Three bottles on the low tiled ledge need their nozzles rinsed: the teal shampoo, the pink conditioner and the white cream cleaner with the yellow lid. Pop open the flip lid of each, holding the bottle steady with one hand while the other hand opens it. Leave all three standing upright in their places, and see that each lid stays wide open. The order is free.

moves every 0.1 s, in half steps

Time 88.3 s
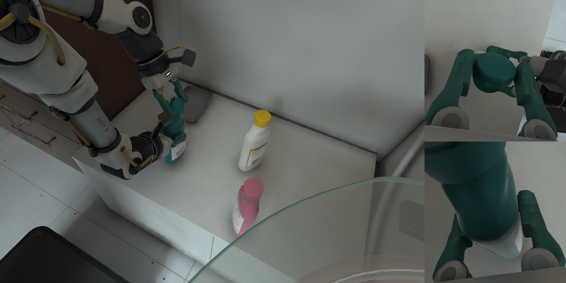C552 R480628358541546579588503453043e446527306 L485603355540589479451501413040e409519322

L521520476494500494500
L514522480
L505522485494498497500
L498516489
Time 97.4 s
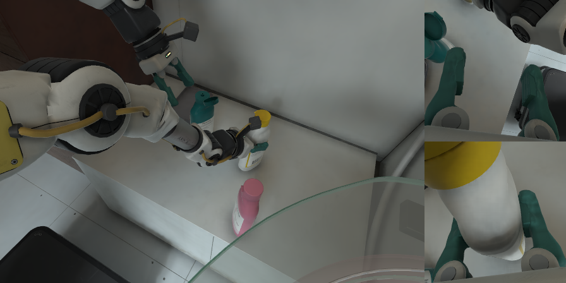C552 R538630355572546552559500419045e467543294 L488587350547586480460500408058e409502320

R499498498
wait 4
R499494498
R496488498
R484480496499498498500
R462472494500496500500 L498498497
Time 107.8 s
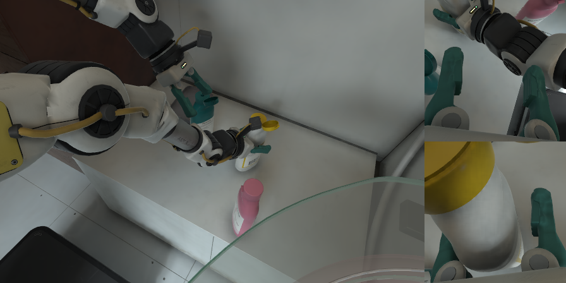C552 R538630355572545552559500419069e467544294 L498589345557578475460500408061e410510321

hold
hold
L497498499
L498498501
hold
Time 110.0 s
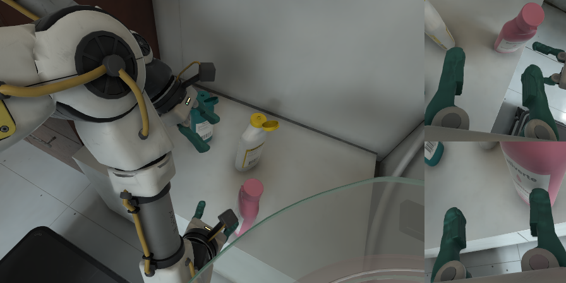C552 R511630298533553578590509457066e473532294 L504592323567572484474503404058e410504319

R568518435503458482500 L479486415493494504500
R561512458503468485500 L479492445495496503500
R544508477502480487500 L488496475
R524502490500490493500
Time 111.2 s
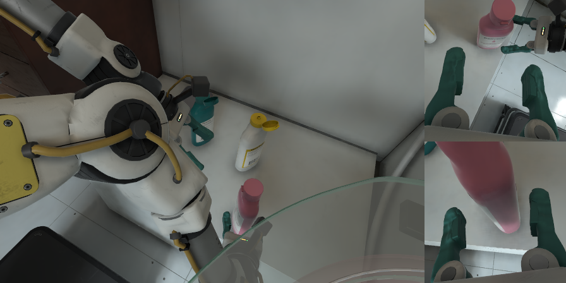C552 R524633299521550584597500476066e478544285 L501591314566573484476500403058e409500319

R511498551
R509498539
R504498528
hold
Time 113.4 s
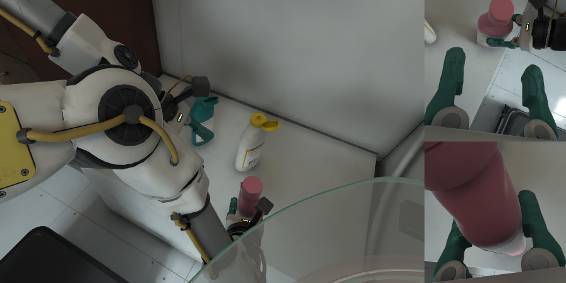C552 R526632308522550584597499475044e476541288 L501591314566573484476500403058e409500319

R459474517502508499490 L501500502
R442478524502510499490 L504502502
R440488528502514499500 L505504504
R446496527501516502500 L505504504
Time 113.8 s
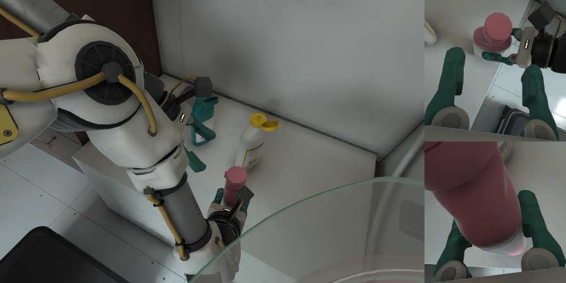C552 R517629312529549582595499468044e471535294 L502591315566573484476500403058e410501318

R459500521501518502500 L504504502
R473500518500518500500 L506502503501498502500
R485500511500514500500 L504502502
R495498507500510500500 L503500501
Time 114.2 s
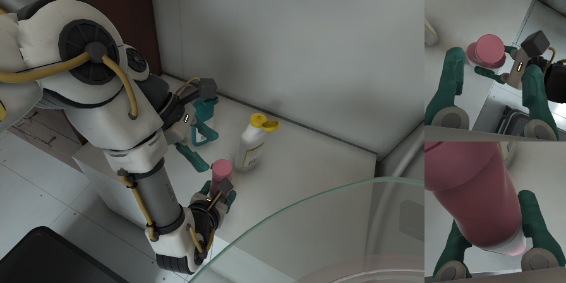C552 R511629315538550578590499457044e468532297 L504593315566574484477500403058e411502316

hold
hold
hold
L503510501499504498500
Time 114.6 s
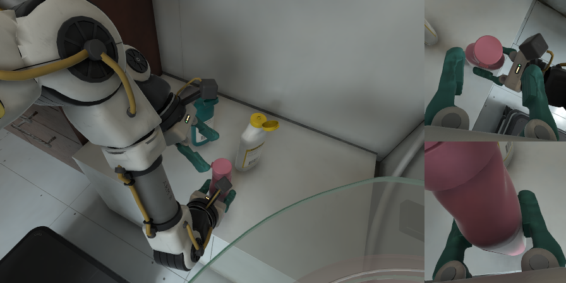C552 R511629316539550577589499455044e467531297 L504593315566574484477500403058e412502316

L508520502499508498500
L516532504499510498500
L520536502502510499500
L520538498
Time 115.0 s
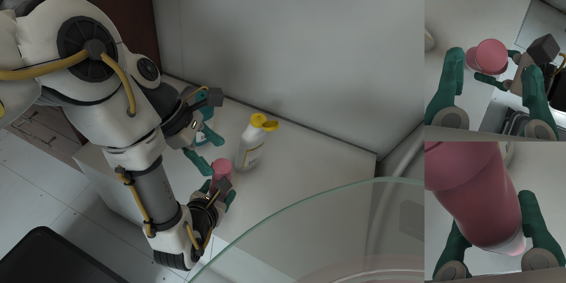C552 R511629316539550577589499455044e467531298 L507599316565573480471500404058e414510314

L518534494500504500500
L513524495
L509514495
L502506496
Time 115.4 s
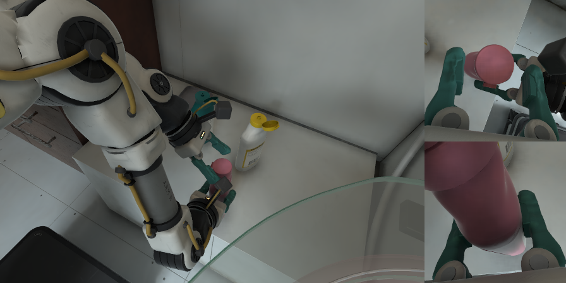C552 R511629316539550577589499455044e467531297 L510604315564574479469499405058e417517311

hold
hold
L497498499501500497460
L497496499501500497460
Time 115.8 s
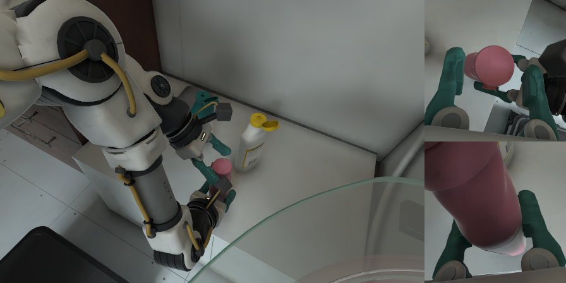C552 R511629316539550577589499455044e467531297 L510605315565573479469500405058e417518311

L497498499500500500460
hold
L499498498500500500460
L499498498500500500490
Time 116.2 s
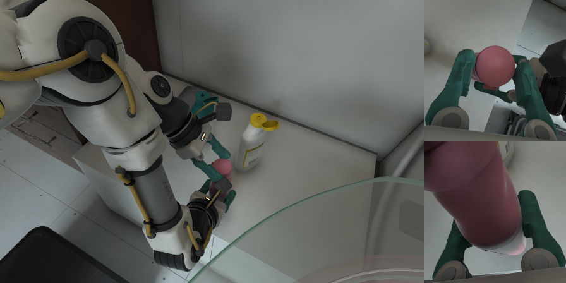C552 R511630316539550577589500455044e467532297 L510605315565573479469500405039e417518311

L497496499500500500490
L497492499500500500490
L497488499
L499486498
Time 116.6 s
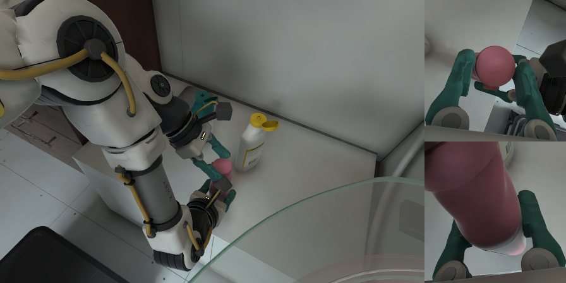C552 R511629316539550578589499455044e467531298 L510604315565573479469500405039e417517311

L501482497
L503480498
L507478496498500497500
L513480495495500491500
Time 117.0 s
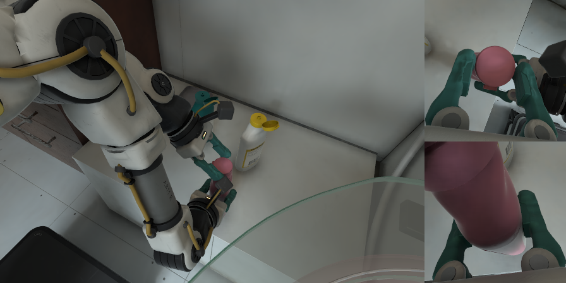C552 R511628316539549578589500455044e468531298 L511603315564574480469500405039e417516310

R496504500499500498500 L519480493494500485500
L521490492495500484500
L524492493496500486500
L527500491496500489500
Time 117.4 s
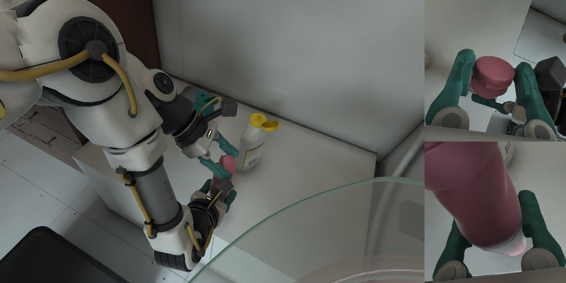C552 R511629316539549578589501455044e468531297 L515601314570568478469500405040e416519312

L526506489496500489500
L522514487497500490500
L518520487497498490500
L512522488496498493500
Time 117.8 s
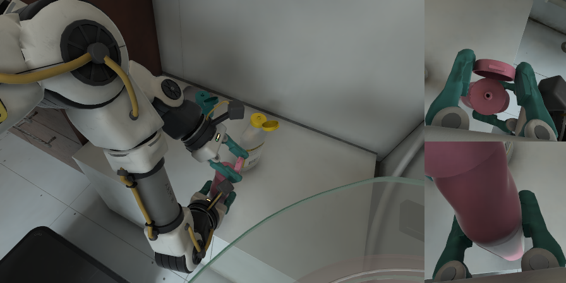C552 R511630315538550578589502455043e468532297 L520602313574563477469501405040e417527309

L506522490495498496500
L501520490495498499500
L497520490496498498518
hold
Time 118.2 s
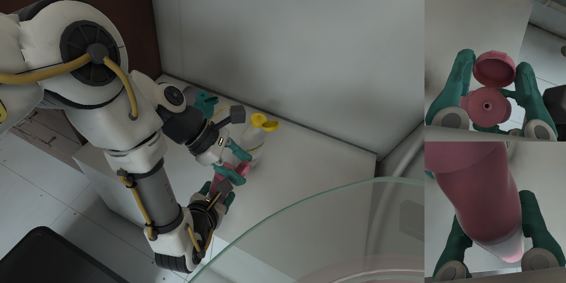C552 R511631315538551578590501456043e468532297 L522604313576560476468502405040e417533307

hold
hold
hold
hold
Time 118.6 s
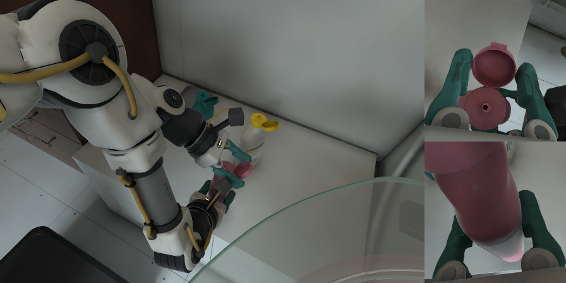C552 R511630316539549578589500455043e467532297 L521606312576560475468501405054e416534307

hold
hold
L497498499498500501504
hold
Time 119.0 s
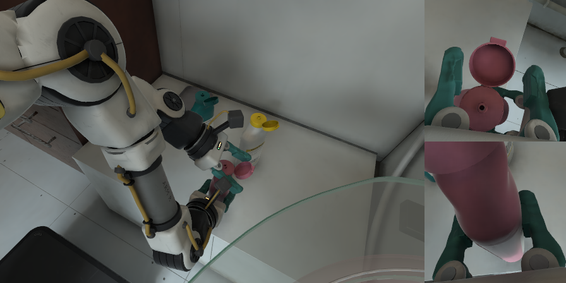C552 R511629316539549578589499455043e467532298 L521606312576560475469500405062e416535307

L496498498500500500500
hold
hold
hold
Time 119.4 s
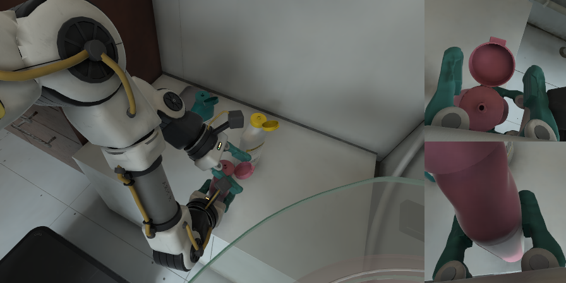C552 R511629316539549578589499455043e467532298 L521606312576560475469500405062e416535307

L491486501
L486472504
R498496497500498500500 L480460505
R499496494500494500500 L477456504
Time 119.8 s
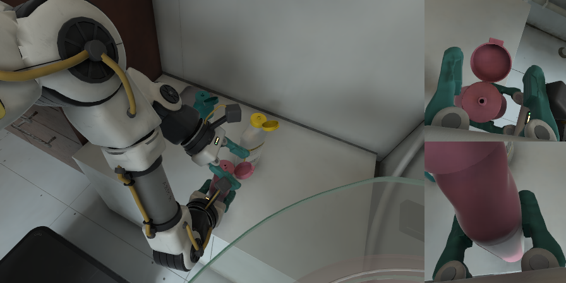C552 R511629316539549578589499455043e467532297 L519602313576560476470500405062e416527312

R506496490500488500500 L474454503
R513494486500484500500 L475458501
R528492481500482500500 L478468499
R541492476500482500500 L484480496
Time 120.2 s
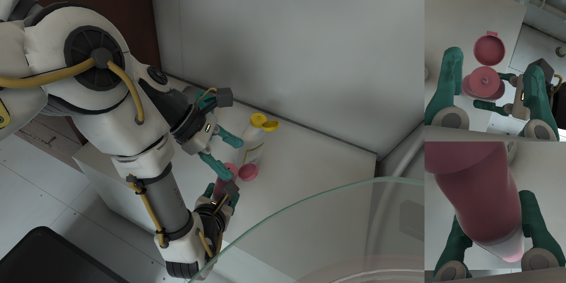C552 R514629313531550581593500464043e470533296 L515595313576560476470500405062e412517318

R554498473500482500500e528530472 L488486495
R557506471500486500500 L492492493
R547510477499490498500 L494492497
R532512484
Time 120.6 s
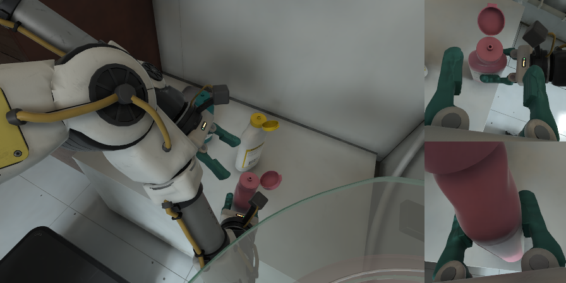C552 R524631309522550584597500474043e475539290 L514593312576560476470500405062e411515320

R516512491501498497500 L495496499
R505510497
R499506498
R497504499500500500523
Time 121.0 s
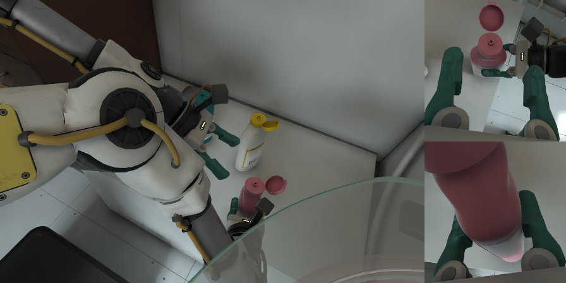C552 R527633308522549584597499475043e477542287 L513593312576560476469500405062e411515320

R498506501
hold
R498506501
hold
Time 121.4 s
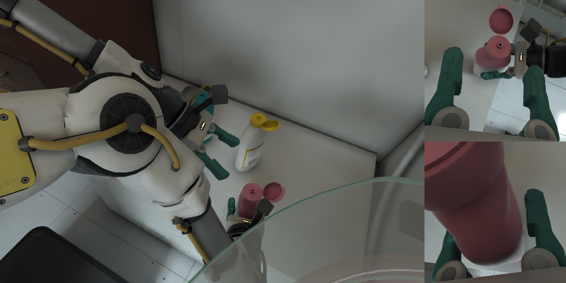C552 R527634308522549584597499475066e477543287 L513593312576560475469500405062e411515320

hold
hold
hold
hold
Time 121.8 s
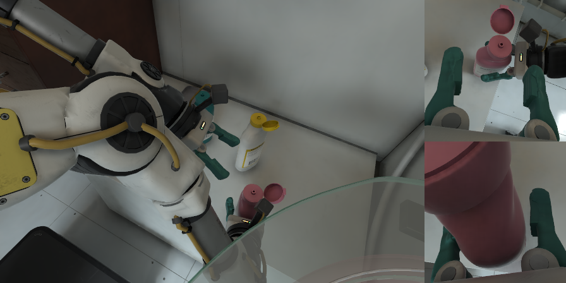C552 R527634308522549584597499475066e477543287 L513593312576560475469500405062e411515320

hold
R498496497
R496496489
R493496476
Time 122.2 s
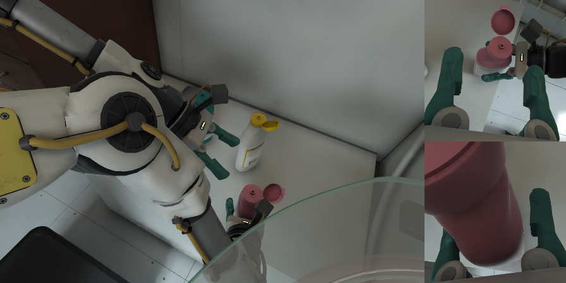C552 R526634307522549584597499475066e477543287 L513593312576560475469500405062e411515320

R489496460
R486496448
R484496445
R486496448
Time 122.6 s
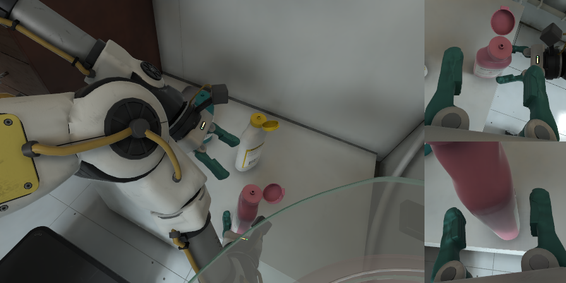C552 R524633298522549584597499475066e478544285 L513593312576560475469500405062e411515320

R491496464
R495496480
hold
R496498498
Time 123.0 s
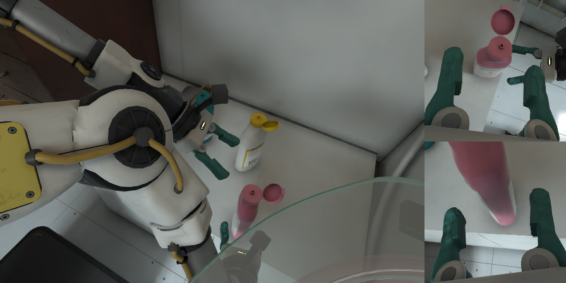C552 R523633293522549584597499475066e479544284 L513593312576560475469500405062e411515320

R497498499
hold
hold
hold
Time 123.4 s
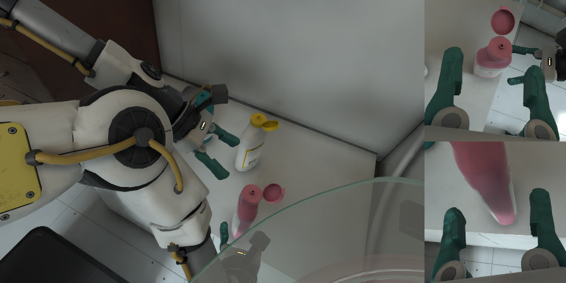C552 R523633293522549584597499475066e479544284 L513593312576560475469500405062e411515320

hold
hold
hold
hold
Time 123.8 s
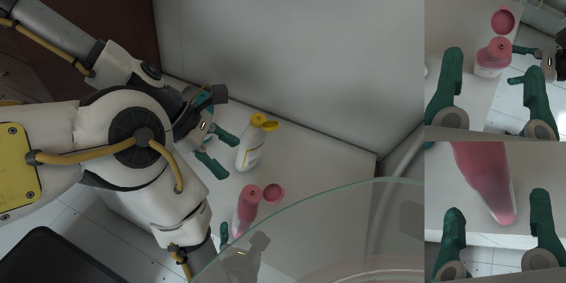C552 R523633293522549584597499475066e479544284 L513593312576560475469500405062e411515320

done
